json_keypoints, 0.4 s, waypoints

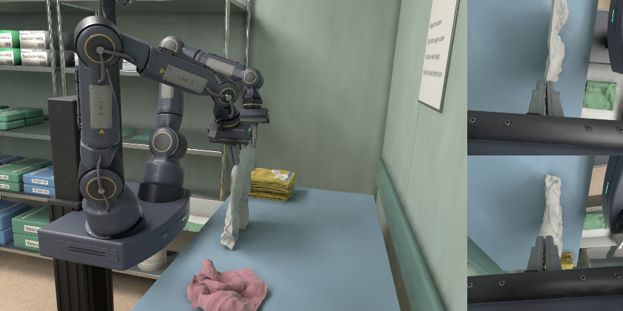R 353 12 1131, 6 41 -91, -100 6 -4, 2. L 352 244 1131, 9 -22 -97, -100 1 -9, 2. Base. Camera 628 -1029 1409, -25 94 -24, 96 27 3
{"right": {"points": [345.3, -36.6, 1240.3, 363.5, 11.7, 1131.4, 341.8, 13.0, 1130.5]}, "left": {"points": [341.0, 270.6, 1247.2, 340.7, 243.8, 1129.7, 362.6, 243.7, 1131.8]}, "base": [0.0, 0.0, 0.000]}

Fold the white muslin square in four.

{"right": {"points": [391.8, -35.4, 1198.1, 418.9, 8.4, 1089.1, 397.3, 12.1, 1087.4]}, "left": {"points": [381.3, 268.5, 1204.2, 395.0, 245.5, 1086.7, 416.7, 245.6, 1091.3]}, "base": [-0.2, 0.2, 0.000]}
